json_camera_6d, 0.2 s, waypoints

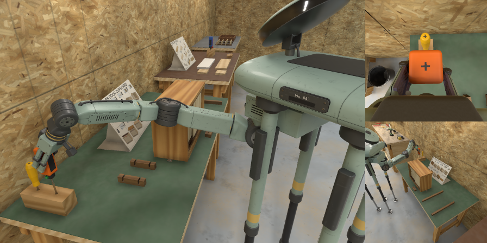R -488 143 891, -52 68 52, 30 -42 86, 41. Base. Camera 731, -2 -89 -45
{"arm": {"position": [-0.488, 0.143, 0.891], "rotation": [-0.798, -0.603, -0.017, 0.300, -0.420, 0.857], "gripper": 0.041}, "base": [0.000, 0.000, 0.000]}

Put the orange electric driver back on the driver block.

{"arm": {"position": [-0.487, 0.187, 0.913], "rotation": [-0.801, -0.599, -0.014, 0.291, -0.410, 0.865], "gripper": 0.020}, "base": [0.000, 0.000, 0.000]}
